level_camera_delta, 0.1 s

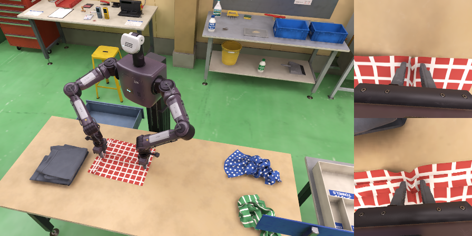R -508 1402 995, 0 100 0, 27 0 96, 30. L -196 1403 907, 0 100 0, -27 0 -96, 29. Base. Camera 2217, 1 72 70, 100 -1 0

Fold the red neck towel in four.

R499501499500500500497 L500502500500500500497 B500500500
